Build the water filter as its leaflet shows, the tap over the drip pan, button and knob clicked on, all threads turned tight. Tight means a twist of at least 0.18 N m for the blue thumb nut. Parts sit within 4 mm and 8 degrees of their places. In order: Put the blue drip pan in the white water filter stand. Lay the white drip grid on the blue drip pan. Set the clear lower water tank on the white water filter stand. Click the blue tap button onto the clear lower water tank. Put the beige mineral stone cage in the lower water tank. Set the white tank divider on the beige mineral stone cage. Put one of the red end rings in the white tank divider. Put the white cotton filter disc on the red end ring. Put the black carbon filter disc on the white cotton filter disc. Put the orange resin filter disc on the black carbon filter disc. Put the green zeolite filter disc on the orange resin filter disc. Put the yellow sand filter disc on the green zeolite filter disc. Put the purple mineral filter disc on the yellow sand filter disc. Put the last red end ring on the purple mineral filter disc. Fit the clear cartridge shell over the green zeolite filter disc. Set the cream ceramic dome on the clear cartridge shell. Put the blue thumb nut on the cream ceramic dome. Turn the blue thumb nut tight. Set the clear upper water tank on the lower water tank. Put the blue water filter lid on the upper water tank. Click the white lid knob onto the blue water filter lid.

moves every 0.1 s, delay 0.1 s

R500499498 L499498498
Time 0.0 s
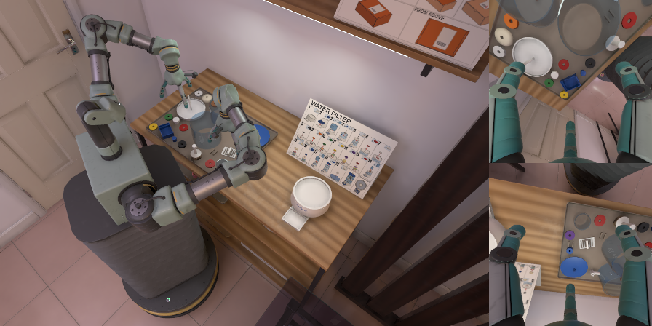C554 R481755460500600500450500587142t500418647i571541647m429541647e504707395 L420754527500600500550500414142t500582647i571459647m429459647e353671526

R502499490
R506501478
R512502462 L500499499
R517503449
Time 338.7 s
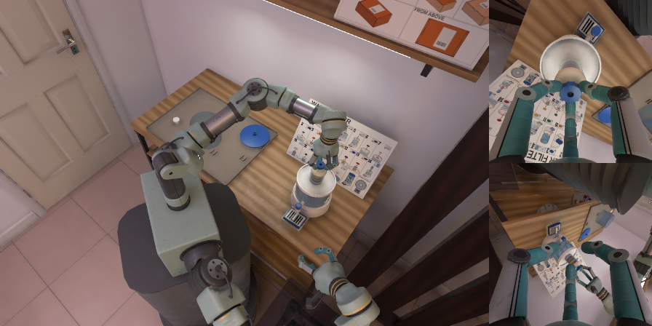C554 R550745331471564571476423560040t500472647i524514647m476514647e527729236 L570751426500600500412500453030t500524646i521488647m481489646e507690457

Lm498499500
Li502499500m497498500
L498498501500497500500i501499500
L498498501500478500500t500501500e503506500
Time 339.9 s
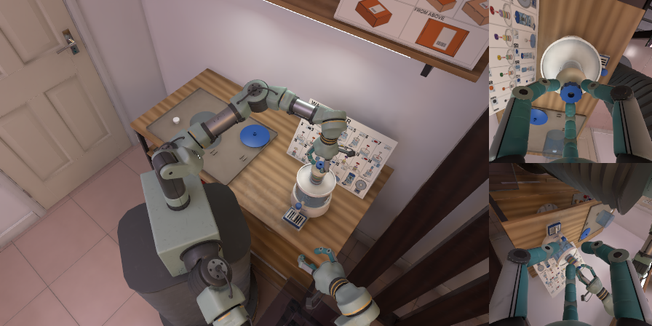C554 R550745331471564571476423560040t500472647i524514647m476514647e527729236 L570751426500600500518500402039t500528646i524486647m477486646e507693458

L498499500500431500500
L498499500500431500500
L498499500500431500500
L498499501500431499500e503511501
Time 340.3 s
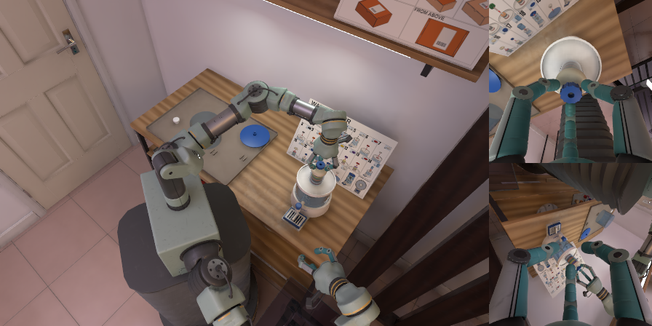C554 R550745331471564571476423560040t500472647i524514647m476514647e527729236 L570751426500600500583501444039t500528646i524486647m477486646e508695459

L498499500500431499500
L498499501500431500500
L499498501500431500500
L499498500500431500500
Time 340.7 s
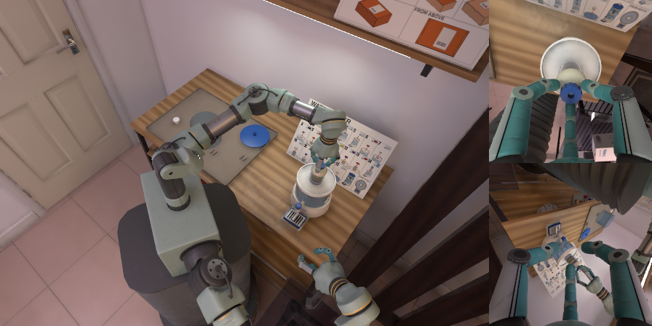C554 R550745331471564571476423560040t500472647i524514647m476514647e527729236 L570751426500600500598500519039t500528646i524486647m477486646e508698459

L498499500500431500500
L498499500500431500500
L498499501500431500500
L498499501500431500500e504513499
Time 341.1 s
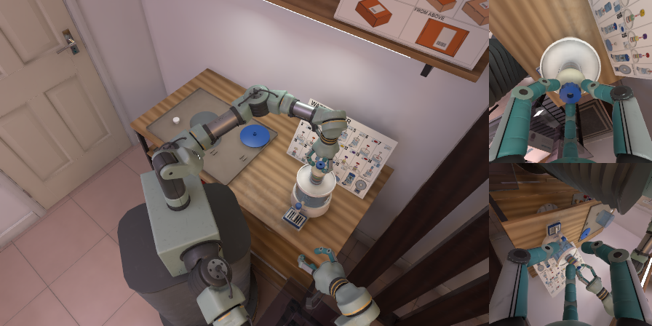C554 R550745331471564571476423560040t500472647i524514647m476514647e527729236 L570751426500600500556500583039t500528646i524486647m477486646e509700460

L498499501500431500500
L498499500500431500500
L499499500500431500500
L499499500500431500500
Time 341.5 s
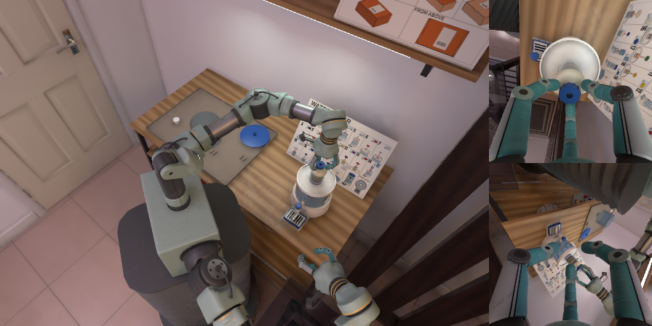C554 R550745331471564571476423560040t500472647i524514647m476514647e527729236 L570751426500600500480500598039t500528646i524486647m477486646e509704460

L499499501500431500500
L498499501500431500500
L498499501500435499500
L498499500500453499500
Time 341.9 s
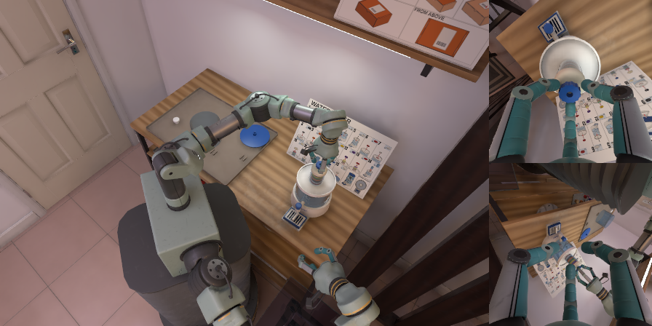C554 R550745331471564571476423560040t500472647i524514647m476514647e527729236 L570751426500600500416500555039t500528646i524486647m477486646e510707460

L498499500500474500500
hold
hold
hold
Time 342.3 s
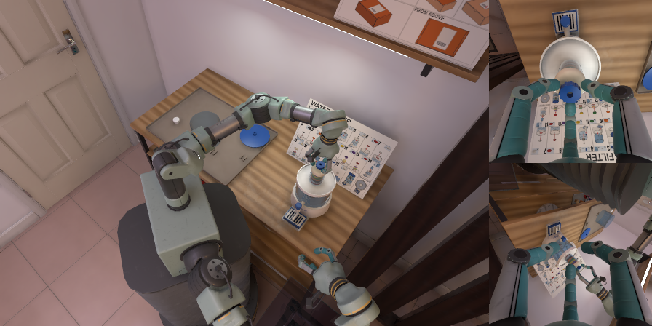C554 R550745331471564571476423560040t500472647i524514647m476514647e527729236 L570751426500600500403500525039t500528646i524486647m477486646e511709460

Lt500497500i496502500m503502500
Lt500496500i495502500
Lt500496500i495502500m504502500
Lt500496500i495503500m504502500
Lt500496500i500501499m504502500
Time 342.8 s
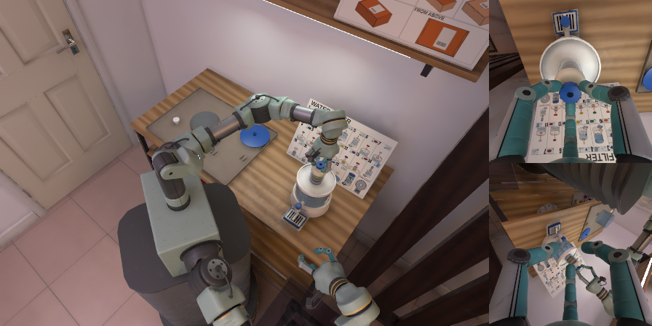C554 R550745331471564571476423560040t500472647i524514647m476514647e527729236 L570751426500600500403500526031t500524646i520488647m480488646e511709460

Lt500501500i498501499m500501500
Lt500496498i492505496m506504497
Lt500492496i486508494m511506494
L498499501500504500500t500493497i489506495m509505496
L498499501500522499500t500492497i489507495m510505496
L498498501500543499500t500492497i488507495
L498498501500560500500e500493498
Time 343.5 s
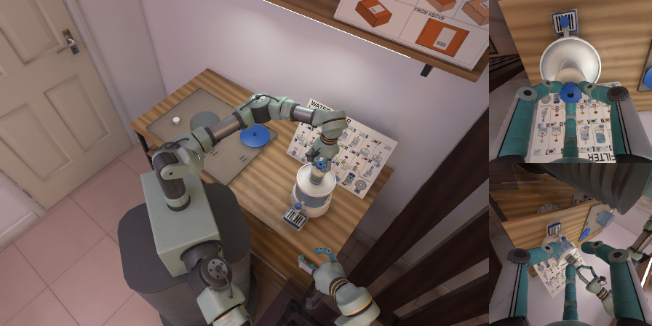C554 R550745331471564571476423560040t500472647i524514647m476514647e527729236 L570751426500600500405500531028t500522646i519489646m481490646e511709460

L499499501500567500500
L499499501500569500500m511505495
L499499501500570500500t500491496i487508493m512506494
L499499501500570500500t500489495i485509492m514507493
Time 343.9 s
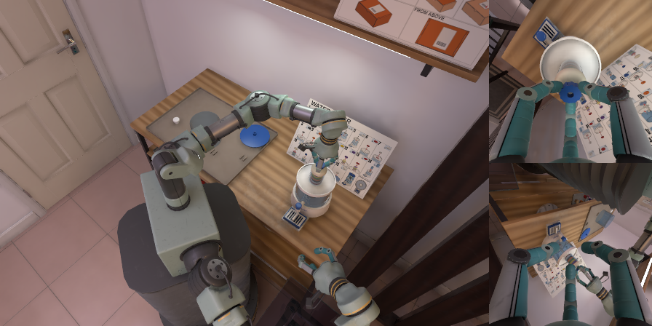C554 R550745331471564571476423560040t500472647i524514647m476514647e527729236 L570751426500600500448500586028t500522646i519489647m481489646e510706460

L499499501500569500500t500488495i483510491m515508492
L498499501500569499500
L498498501500569499500
L498498501500569500500
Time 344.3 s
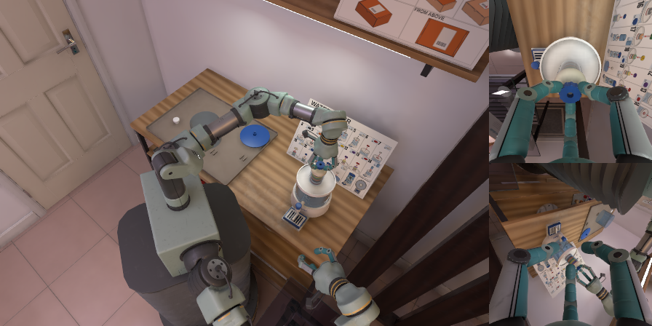C554 R550745331471564571476423560040t500472647i524514647m476514647e527729236 L570751426500600500525500597027t500521645i519489646m482489646e509702460

L499498501500569500500
L499499501500570500500
L498499501500570500500
L498499501500570499500
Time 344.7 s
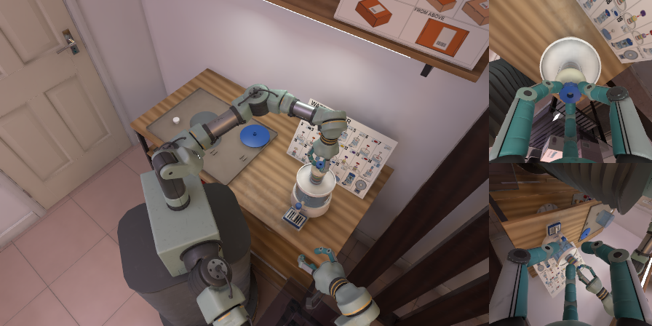C554 R550745331471564571476423560040t500472647i524514647m476514647e527729236 L570751426499600500586500550027t500521645i518488646m481489646e508698459

L498499501500569500500e500497497
L499499501500569500500i485511492
L499499501500569500500
L499498501500569500500
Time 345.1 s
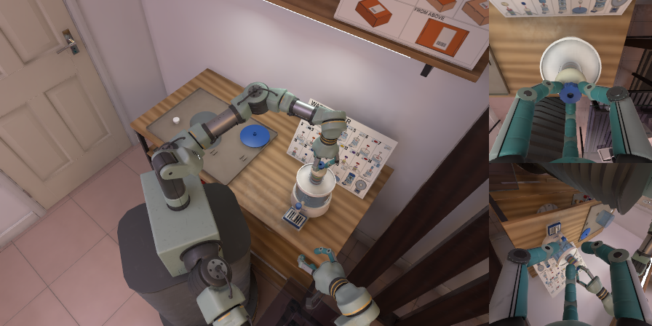C554 R550745331471564571476423560040t500472647i524514647m476514647e527729236 L570751426500600500596500474027t500521645i518489646m481490646e508696459

L499499501499569500500
L498499501500570500500
L499499501500570499500
L498499501500570499500m517507492
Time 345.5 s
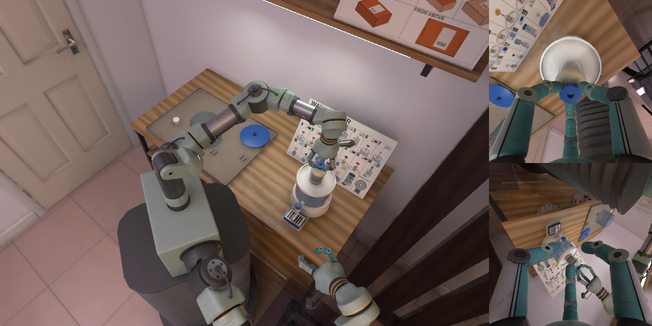C554 R550745331471564571476423560040t500472647i524514647m476514647e527729236 L570751426499600500549500413027t500521646i518489646m481490646e507694458

L499499501500569500500
L498499501500569500500
L499499501500569500500
L499499501500570500500
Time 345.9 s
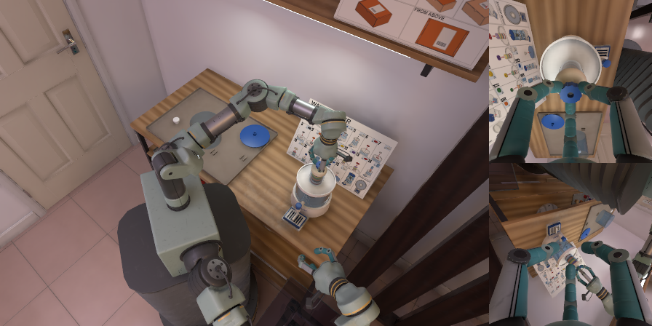C554 R550745331471564571476423560040t500472647i524514647m476514647e527729236 L570751426500600500472500404027t500522646i519489646m482489646e507692458

L499499501500566500500
L498499501500548500500
hold
hold
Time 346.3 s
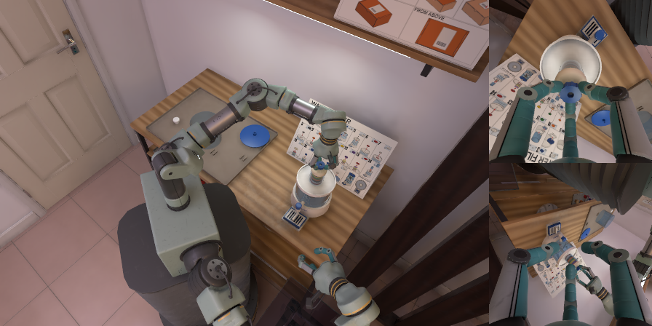C554 R550745331471564571476423560040t500472647i524514647m476514647e527729236 L570751426500600500415500448027t500522646i519490646m482489646e507691457

Lt500492497i488506495m510505496
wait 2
Lt500496499i494504498m505503498
Lt500499500i500501500m501500500
Lt500501500i501499500m499499500
Lt500503500i502499500m498499500
L499499500t500503499i502499499m497499499
hold
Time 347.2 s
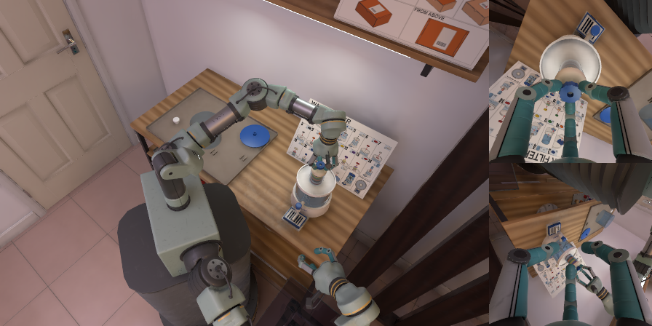C554 R550745331471564571476423560040t500472647i524514647m476514647e527729236 L570751426500600500411500455031t500524646i521489647m481488646e506691457

hold
Lt500501501i502498500m498499501
L498499500500489500500t500501501m498499501
L498499501500467500500
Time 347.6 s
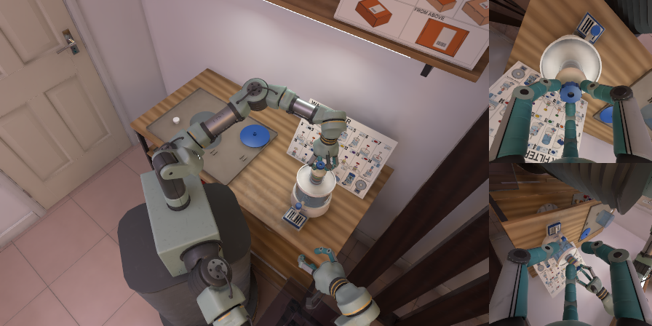C554 R550745331471564571476423560040t500472647i524514647m476514647e527729236 L570751426500600500411500454036t500526646i523487646m478487646e507691457

L498499501500447500500e503507500
L498499501500435500500
L498499501500432500500
L498499501500431500500
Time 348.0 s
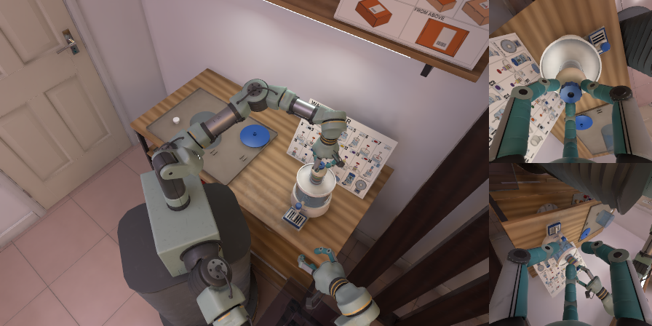C554 R550745331471564571476423560040t500472647i524514647m476514647e527729236 L570751426500600500450500414038t500527646i524486647m477487646e507692458

L499498501500431500500t500501500
L498498500500431499500
L498498500500431499500
L498499500500431500500
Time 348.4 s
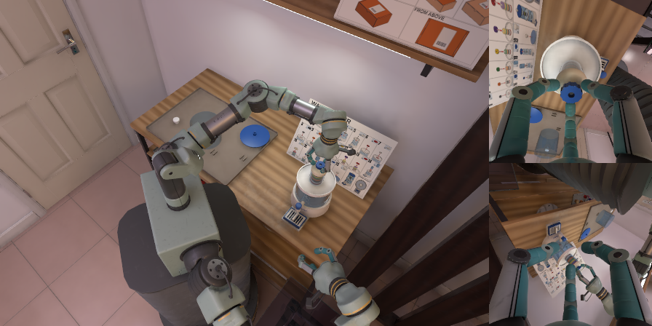C554 R550745331471564571476423560040t500472647i524514647m476514647e527729236 L570751426500600500526500403039t500528646i524486647m477487646e507693458

L498499501500431500500e504510500
L499499501500430500500
L498499500500430500500
L498499500500431500500
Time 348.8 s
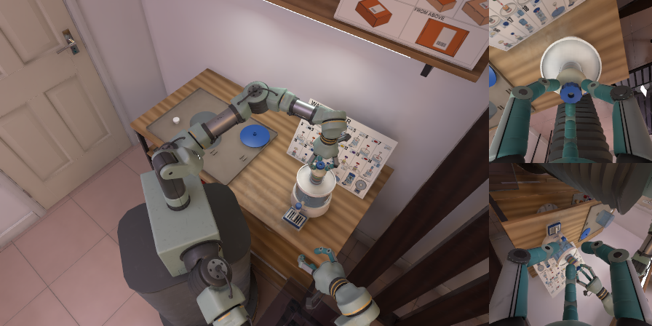C554 R550745331471564571476423560040t500472647i524514647m476514647e527729236 L570751426500600500587500451039t500528646i524486647m477487646e508695459

L498499500500431500500
L498499501500431500500
L498499501500431500500
L499499501500431500500
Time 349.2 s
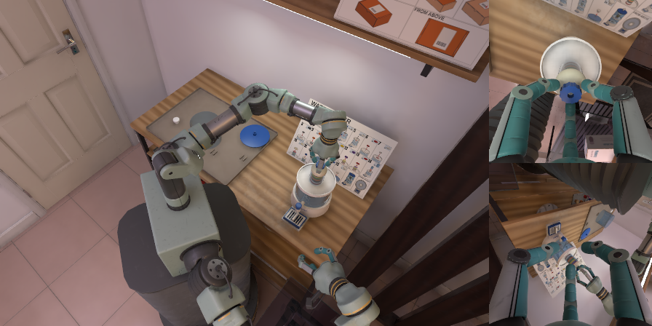C554 R550745331471564571476423560040t500472647i524514647m476514647e527729236 L570751426500600500596500528039t500528646i524486647m477487646e508698459

L499499500500431500500
L499499500500431500500
L498499500500431500500e504513499
L498499500500431500500
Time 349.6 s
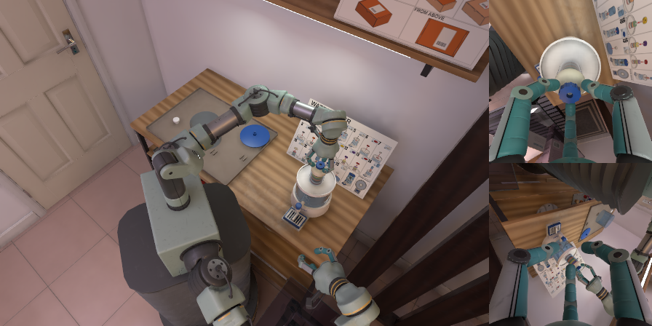C554 R550745331471564571476423560040t500472647i524514647m476514647e527729236 L570751426500600500548500588039t500528646i524486647m477487646e509700460

L498499501500430500500
L498499501500430500500
L498499501500431500500
L498499500500431500500
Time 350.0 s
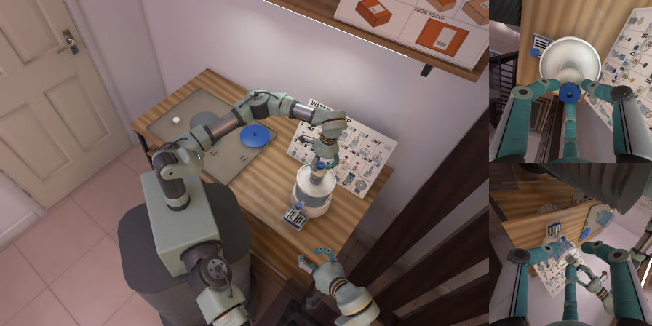C554 R550745331471564571476423560040t500472647i524514647m476514647e527730236 L570751426500600500471500596039t500528646i524486647m477487646e509704460

L498499500500431500500
L499499500500431500500
L499498501500443500500
L498499501500463500500
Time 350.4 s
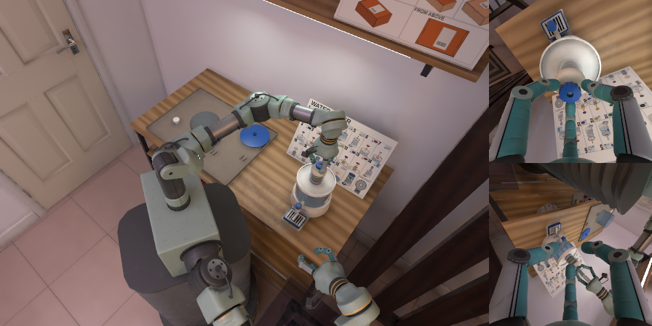C554 R550745331471564571476423560040t500472647i524514647m476514647e527730236 L570751426500600500412500547039t500528646i524486647m477487646e510707460

L498499501
hold
hold
hold
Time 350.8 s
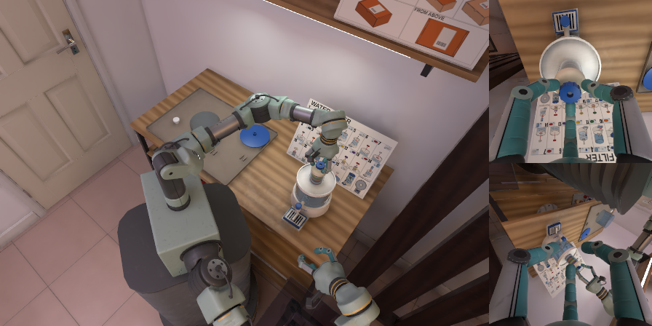C554 R550745331471564571476423560040t500472647i524514647m476514647e527730236 L570751426500600500403500526039t500528646i524486647m477487646e510709460

Lt500495500i496502500m504502500
hold
Lt500495500i496502500m504502500
Lt500495500i496502500m504502500
Lt500499500i499500500m504502500
Lt500498499i496502499m503502499
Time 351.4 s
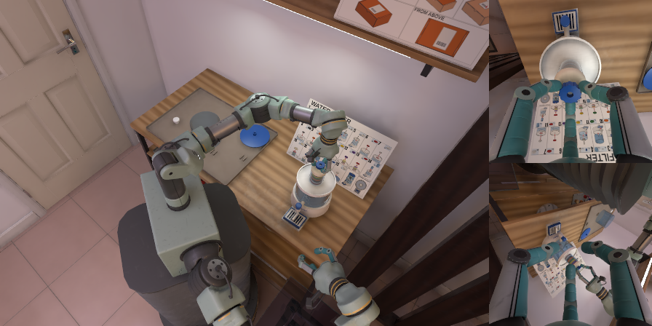C554 R550745331471564571476423560040t500472647i524514647m476514647e527730236 L570751426500600500403500526030t500523647i521488647m481489647e511709460

Lt500493497i490506496m509505496
Lt500490496i487508494m511507494
L498499500500512500500
L498498500500533500500e502498497
L498498501500553500500
L498498501500565500500m511505495
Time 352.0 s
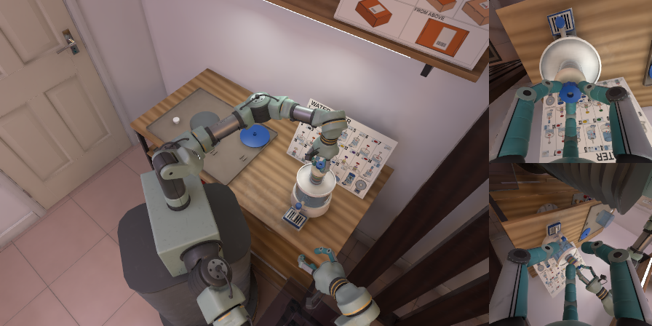C554 R550745331471564571476423560040t500472647i524514647m476514647e527729236 L570751426500600500410500544028t500522646i519488647m481490646e510708460

L498498501500569500500i490507495
L499499501500569499500t500490496i488509494m513506494
L499499501500569500500t500489495i487510493m514507493
L499499501500569500500t500488495i485511492m516508492
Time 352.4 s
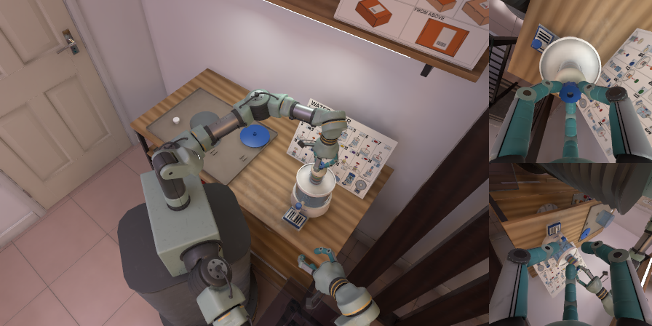C554 R550745331471564571476423560040t500472647i524514647m476514647e527729236 L570752426500600500467500594027t500522646i519488647m482490646e510705460

L498498501500570500500
L498498501500570500500t500488495m516508492
L498498501500570500500
L498498501500569500500
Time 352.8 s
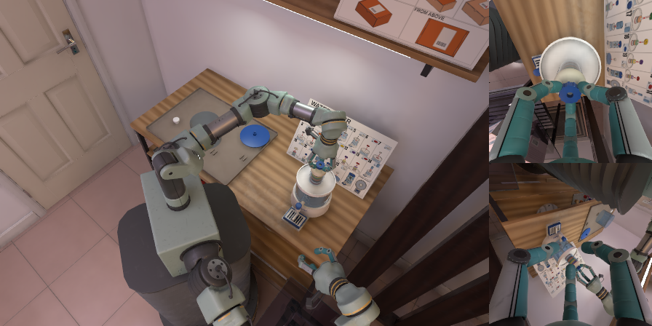C554 R550745331471564571476423560040t500472647i524514647m476514647e527729236 L570752426500600500544500590027t500521646i519488646m482490646e509701460

L498499501500569500500
L498499501500569500500
L499499501500570500500e500497497
L499499501499570500500
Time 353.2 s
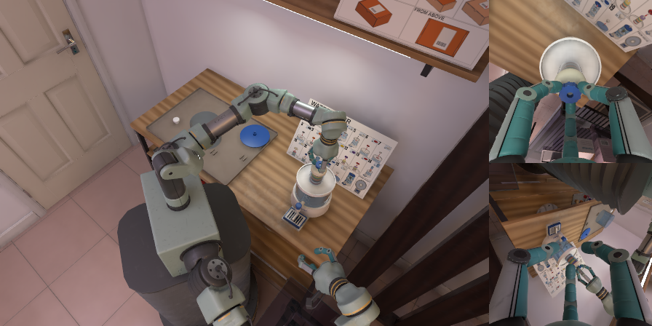C554 R550745331471564571476423560040t500472647i524514647m476514647e527729236 L570752426500600500595500531027t500521646i519488646m482490646e508698459

L499499501499570500500
L499499501500569500500
L499499501500569499500
L499499501500569499500
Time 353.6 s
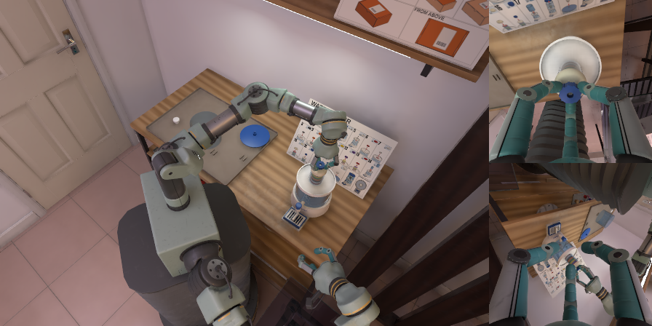C554 R550745331471564571476423560040t500472647i524514647m476514647e527729236 L570752426499600500589500454027t500521646i519488646m482490646e508696459

L498499501500570500500
L498498502500570500500i486512492m517507492
L498499501500570500500
L499499501500569500500
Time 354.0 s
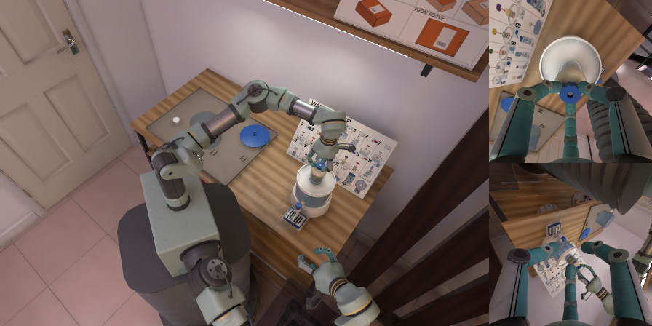C554 R550745331471564571476423560040t500472647i524514647m476514647e527729236 L570752426500600500529500404027t500521646i519489646m482490646e507694458

L499499501500569500500
L499498501500569500500
L499498501500570500500
L499499501500570500500
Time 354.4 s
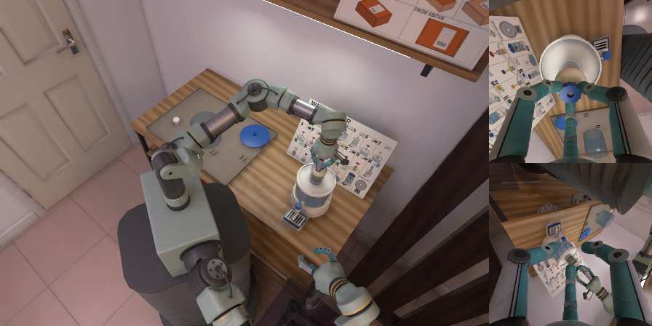C554 R550745331471564571476423560040t500472647i524514647m476514647e527729236 L570752426500600500453500412027t500521646i519489646m482490646e507692458

L499499501499558500500
L498499501499537500500
hold
hold
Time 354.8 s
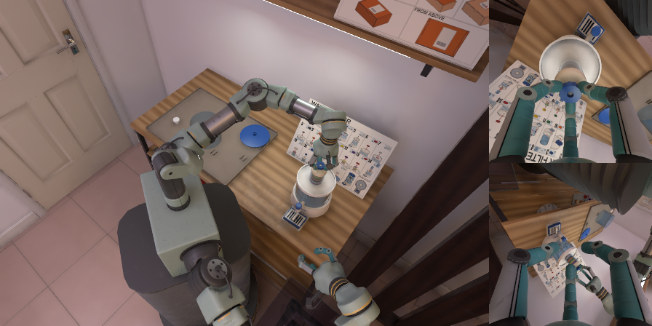C554 R550745331471564571476423560040t500472647i524514647m476514647e527729236 L570752426500600500411500455027t500522646i519489646m482490646e507691457

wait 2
Lt500494497i492505496m508504496
Lt500501500i499500500m500501500
Lt500502500i501499500m499499500
Lt500502500i502499500m498498500
Lt500503500i503499500m497498500
Lt500503500i503499500
hold
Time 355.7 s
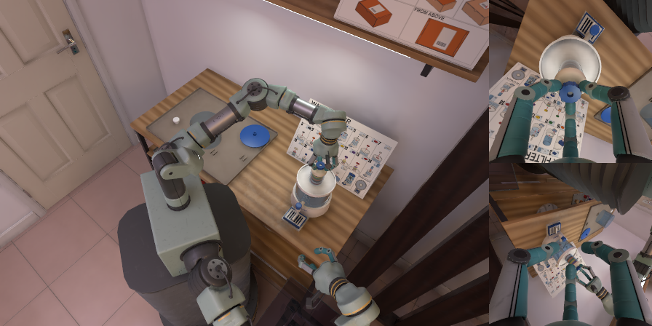C554 R550745331471564571476423560040t500472647i524514647m476514647e527729236 L570752426500600500410500456033t500525646i522488647m480488646e507691457

Li501499500m498499500
L499499500500488500500m498499500
L499499500500467500500
L499499500500447500500e502507500
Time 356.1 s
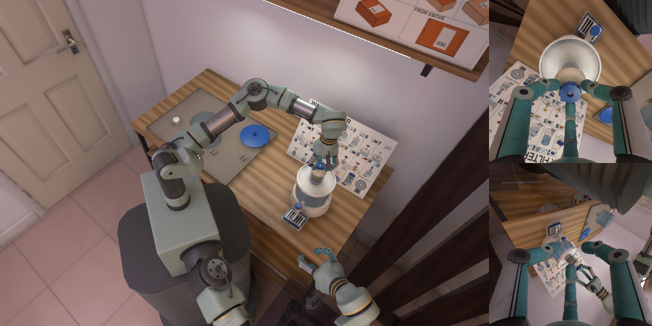C554 R550745331471564571476423560040t500472647i524514647m476514647e527729236 L570752426500600500413499451038t500527647i524487647m477487646e507691457

L498498500500435500500
L498499501501431500500
L498498501500430500500
L498499501501431500500
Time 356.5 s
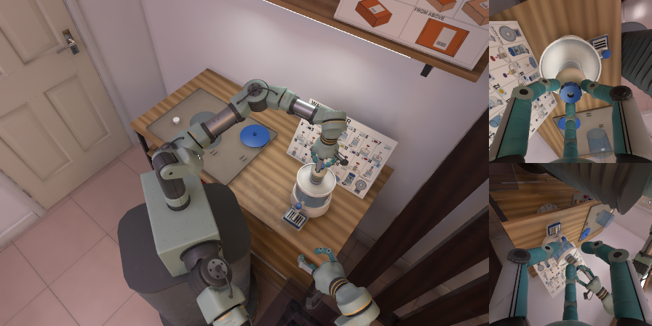C554 R550745331471564571476423560040t500472647i524514647m476514647e527729236 L570752426499600500467500406038t500527647i524487647m477486646e507692458

L498499501500431499500
L498499500500431500500
L498499500500430499500e503509501
L498499500500430500500
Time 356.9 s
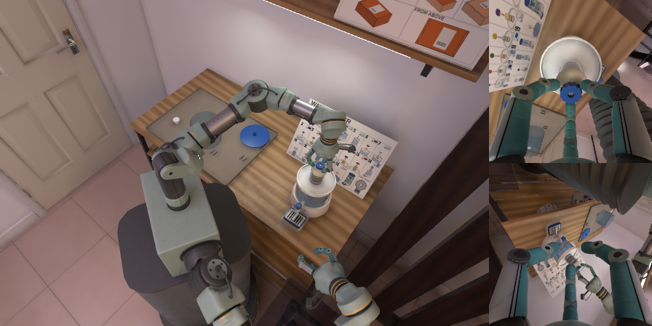C554 R550745331471564571476423560040t500472647i524514647m476514647e527729236 L570752426500600500544500410038t500527647i524487647m477486646e507693458

L498499501500430500500
L499498501500431500500
L499498501500431500500
L498499500500431500500
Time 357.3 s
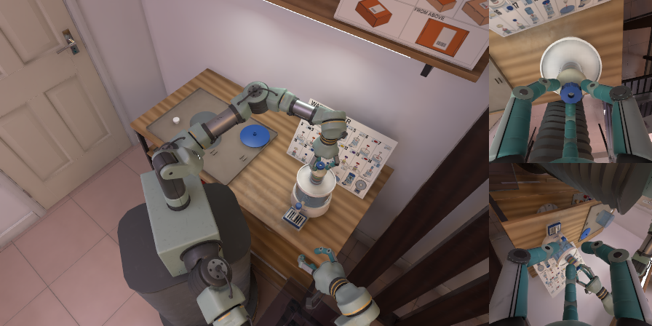C554 R550745331471564571476423560040t500472647i524514647m476514647e527729236 L570752426500600500595500468038t500527647i524487647m477486646e508696459

L498499500500430500500
L498499500500430500500e504512500
L498499501500430500500
L498499501500431500500
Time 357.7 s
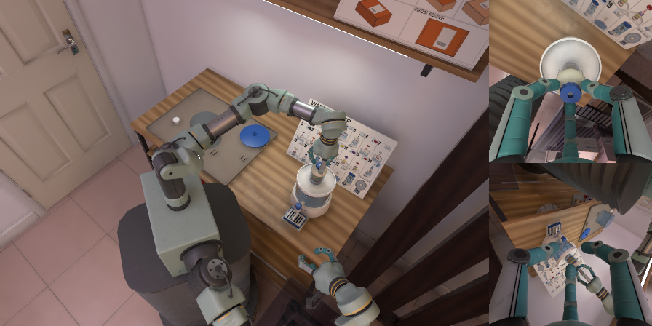C554 R550745331471564571476423560040t500472647i524514647m476514647e527729236 L570752426500600500589500546038t500527647i524487647m477486646e508698459

L499499501500431500500
L499499500500431500500
L499499500500430500500
L498499500500430500500
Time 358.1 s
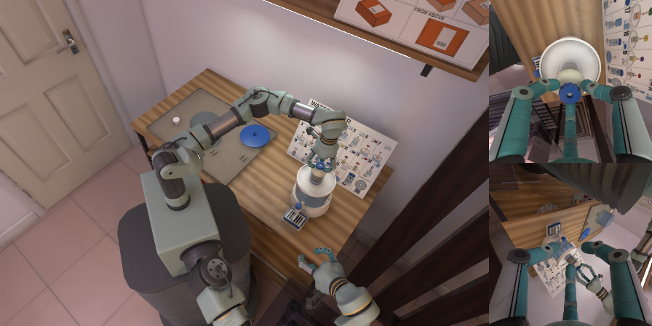C554 R550745331471564571476423560040t500472647i524514647m476514647e527729236 L570752426500600500530500595038t500527647i524487647m477486646e509701460

L498499501500430500500
L498499501500431500500
L498499501500431500500
L498499500500431500500
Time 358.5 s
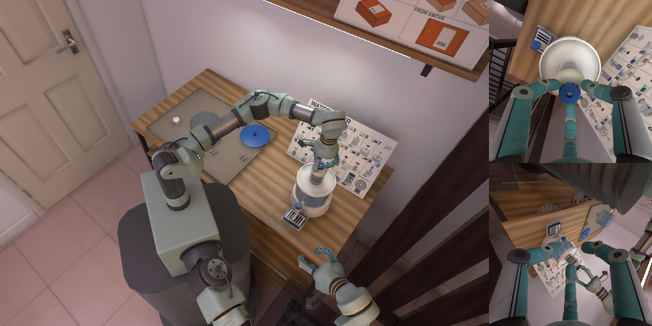C554 R550745331471564571476423560040t500472647i524514647m476514647e527729236 L570752426500600500452500588038t500527647i524487647m477486646e509704460

L498499500500430500500e505516497
L498499500500442500500
L499499501500463500500
hold
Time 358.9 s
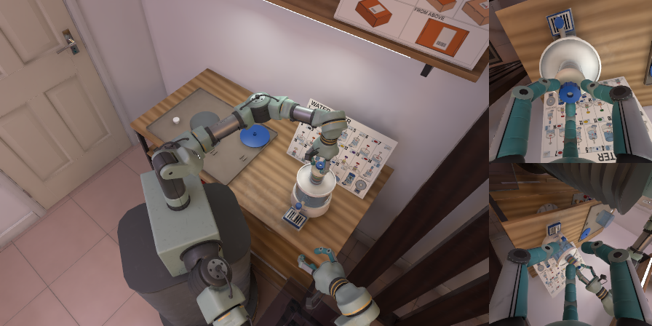C554 R550745331471564571476423560040t500472647i524514647m476514647e527729236 L570752426500600500406500533038t500527647i524487647m477486646e511709460

hold
hold
hold
L498499500t500495500i495503500m504502500
hold
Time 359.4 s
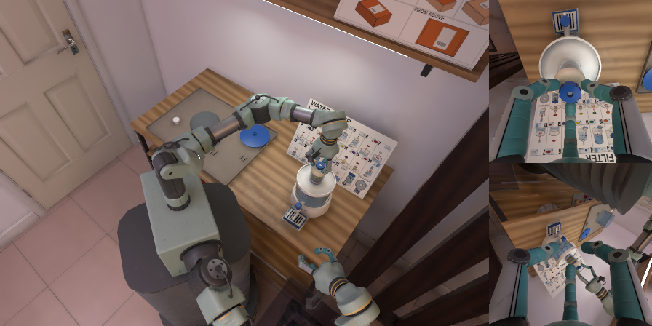C554 R550745331471564571476423560040t500472647i524514647m476514647e527729236 L570752426500600500403500525038t500527647i524487647m477486646e511709460

Lt500495500i495503500m504502500
Lt500495500i499500499m504503500
Lt500500499i499500499m504503500
Lt500499500i498501499m500501500
Lt500494498i491505497m506503497
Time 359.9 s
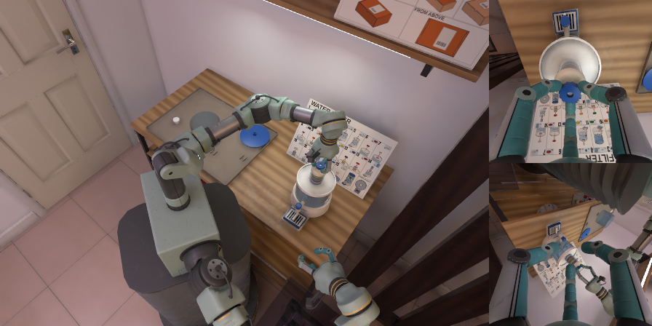C554 R550745331471564571476423560040t500472647i524514647m476514647e527729236 L570752426500600500403500525030t500523647i521488647m481489647e511709460

Lt500489496i486508494m510506494
L498498501500512499500m511506494
L498498501500533499500i487508494
L498498501500553499500t500490496m512506495
L499498501500565500500i487509494
